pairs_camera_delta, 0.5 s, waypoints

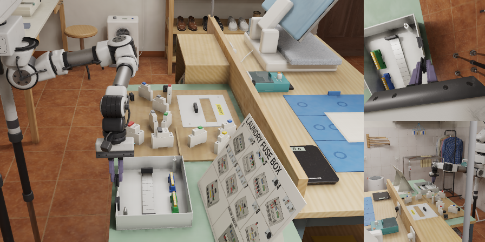R -198 171 1262, 0 95 31, -99 3 -10, 12. Base. Camera 881, 4 -87 -50

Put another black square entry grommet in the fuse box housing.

position x=+0 y=+12 z=+5 rotation rx=+0.2 ry=+0.5 rz=+0.6 grip=-12 | base forward=+0 left=-1 turn_left=+0.0
